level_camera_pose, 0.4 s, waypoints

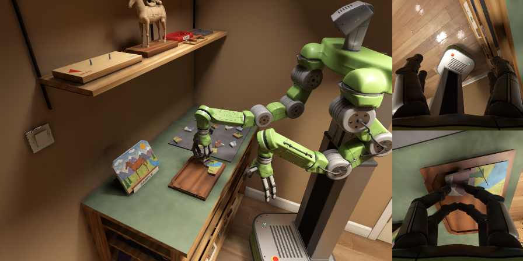R 38 808 1052, -3 100 -4, 82 0 -58, 24, tips 18 -19 147, 18 21 147, -18 5 141, -18 -6 142. L 285 772 788, 0 100 0, -50 0 86, 126, tips 18 74 147, 18 -74 147, -18 -74 147, -18 74 147. Base. Camera 1680, 1 52 85, 100 -1 0
R510702513497600496582500442024t500500500i500500500m500500500r500500500 L571693447500600500450500586126t500500500i500500500m500500500r500500500 B500500500

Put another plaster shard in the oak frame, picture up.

R510702513497600496582500442009t500519492i500472488m500490494r500512494
